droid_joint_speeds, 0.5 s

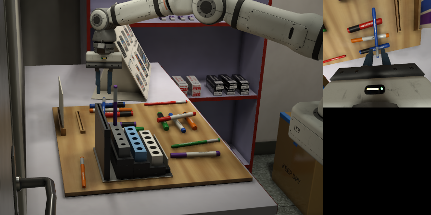R joints 44 73 37 7 75 54, 610 -492 74, 2 14 -99, 99 -17 0, 23. Torso joints 554. Base. Camera 865 1089 630, -26 -90 -36, -97 26 4

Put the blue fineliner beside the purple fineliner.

[0.00, 0.09, -0.01, 0.00, -0.08, -0.01, 1.00, 0.000, 0.000, 0.000, 0.000]
